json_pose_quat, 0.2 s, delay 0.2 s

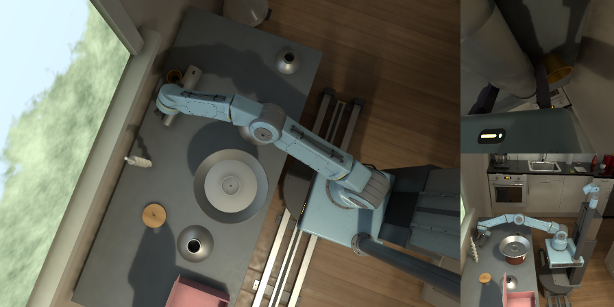R 808 -133 795, 21 -40 -89, 95 -12 28, 58. Base. Camera 492 143 1950, 3 -10 -99, -94 -33 0
{"arm": {"position": [0.808, -0.133, 0.795], "rotation": [0.228, 0.748, 0.621, -0.049], "gripper": 0.058}, "base": [0.000, 0.000, 0.000]}

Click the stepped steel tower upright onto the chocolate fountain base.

{"arm": {"rotation": [0.232, 0.747, 0.621, -0.050], "gripper": 0.014}}
